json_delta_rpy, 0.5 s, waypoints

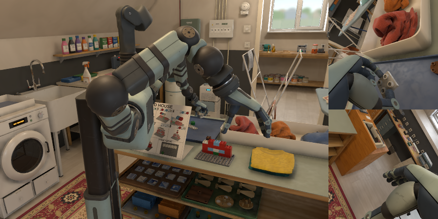R 435 -355 442, 0 0 -100, 100 0 0, 81, tips 13 -10 103, 18 89 104, 3 90 105, -11 90 102. L 351 589 135, -1 -1 -100, -88 -47 1, 17, tips 14 -19 91, 14 -58 91, 5 -38 54, -8 -35 48. Base. Camera 311 -975 701, -12 94 -31, 99 12 -2

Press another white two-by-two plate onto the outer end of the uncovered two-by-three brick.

{"right": {"position": {"x": 0.0, "y": -1.3, "z": -0.4}, "rotation": {"roll": 0.1, "pitch": 0.0, "yaw": 0.0}}, "left": {"position": {"x": 104.4, "y": -171.7, "z": 7.3}, "rotation": {"roll": 0.0, "pitch": -0.4, "yaw": 24.6}, "grip": 0.02, "thumb": {"thumb_x": -0.3, "thumb_y": -2.5, "thumb_z": -0.6}, "index": {"index_x": -0.1, "index_y": 4.0, "index_z": -0.8}, "middle": {"middle_x": 0.0, "middle_y": 0.0, "middle_z": -0.1}, "ring": {"ring_x": 0.0, "ring_y": 0.0, "ring_z": -0.1}}, "base": {"forward": -0.1, "left": 0.0, "turn_left": 0.0}}
